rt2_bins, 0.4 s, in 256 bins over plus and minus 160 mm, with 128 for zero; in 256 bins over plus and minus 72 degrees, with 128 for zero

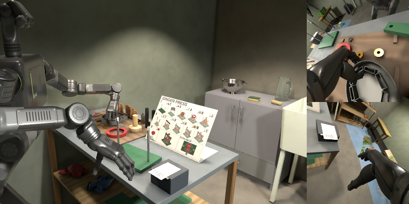R 401 -403 990, 0 0 -100, 99 -17 0, 96, tips 15 -12 123, 21 106 124, 4 106 125, -13 107 122, -28 104 102. L 354 468 842, -4 6 -100, 23 97 5, 29, tips 15 -21 124, 23 -64 125, 6 -65 125, -10 -40 62, -21 -40 56. Base. Camera 435 -1117 1434, 13 95 -28, 99 -13 1

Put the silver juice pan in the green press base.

0 128 128 128 128 128 128 0 128 128 128 128 128 128 128 128 128 128 128 128 128 128 128 128 120 174 129 128 136 218 129 119 124 128 131 127 128 131 126 128 127 126 127 128 127 128 128 128
